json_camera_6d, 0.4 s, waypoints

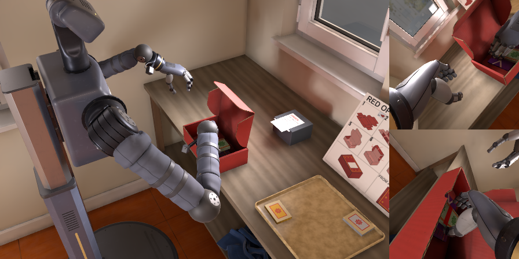R 74 55 1525, 44 53 72, -42 -59 69, 71, tips 16 3 124, 21 90 125, 4 88 125, -12 87 122, -27 90 109. L -57 -168 1602, 22 75 63, -97 22 7, 44, tips 15 -17 125, 21 -76 126, 4 -76 125, -12 -77 122, -28 -79 109. Base. Camera 1808, -5 -78 -63
{"right": {"position": [0.074, 0.055, 1.525], "rotation": [-0.790, 0.612, 0.036, -0.424, -0.588, 0.689], "gripper": 0.071, "thumb": [0.016, 0.003, 0.124], "index": [0.021, 0.090, 0.125], "middle": [0.004, 0.088, 0.125], "ring": [-0.012, 0.087, 0.122], "little": [-0.027, 0.090, 0.109]}, "left": {"position": [-0.057, -0.168, 1.602], "rotation": [0.087, 0.624, -0.777, -0.972, 0.223, 0.070], "gripper": 0.044, "thumb": [0.015, -0.017, 0.125], "index": [0.021, -0.076, 0.126], "middle": [0.004, -0.076, 0.125], "ring": [-0.012, -0.077, 0.122], "little": [-0.028, -0.079, 0.109]}, "base": [0.000, 0.000, 0.000]}

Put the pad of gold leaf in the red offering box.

{"right": {"position": [0.067, 0.042, 1.448], "rotation": [-0.789, 0.613, 0.037, -0.425, -0.589, 0.688], "gripper": 0.066, "thumb": [0.016, 0.006, 0.124], "index": [0.021, 0.088, 0.125], "middle": [0.004, 0.088, 0.125], "ring": [-0.012, 0.088, 0.122], "little": [-0.027, 0.090, 0.109]}, "left": {"position": [-0.057, -0.168, 1.602], "rotation": [0.087, 0.624, -0.776, -0.972, 0.223, 0.071], "gripper": 0.044, "thumb": [0.015, -0.017, 0.125], "index": [0.021, -0.077, 0.126], "middle": [0.004, -0.076, 0.125], "ring": [-0.012, -0.077, 0.122], "little": [-0.028, -0.079, 0.109]}, "base": [0.000, 0.000, 0.000]}
